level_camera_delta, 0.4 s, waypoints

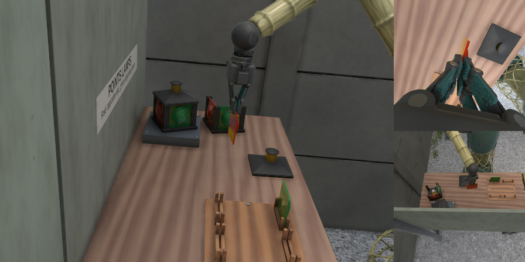R 164 471 1245, -1 100 -1, 100 1 8, 3. Base. Camera 1572, 3 41 91, 100 -8 0

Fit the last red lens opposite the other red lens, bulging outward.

R523485645501492499497 B500500500
